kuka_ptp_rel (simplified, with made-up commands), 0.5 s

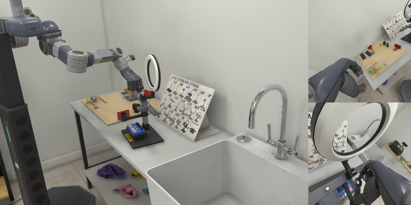R joints 93 80 -100 104 41 -89 100, 355 -532 268, 0 0 -100, 8 -100 0, 15, tips 16 21 107, 19 59 108, 6 45 64, -10 43 57, -21 41 52. L joints 92 80 -48 109 108 -96 0, 349 329 493, -8 -16 -98, -91 42 0, 27, tips 14 -26 124, 24 -68 125, 6 -68 126, -10 -40 66, -21 -39 59. Torso joints 740. Base. Camera -703 -1781 828, 64 68 -36, 70 -71 -8

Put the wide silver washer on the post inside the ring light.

R: PTP_REL {A1 -1.52, A2 0.42, A3 1.47, A4 -3.32, A5 0.97, A6 0.77, A7 -2.04}
R: GRIP(0.1)
L: PTP_REL {A1 0.03, A2 -0.09, A3 -0.07, A4 0.07, A5 -0.07, A6 0.04, A7 -0.02}
L: GRIP(26.9)
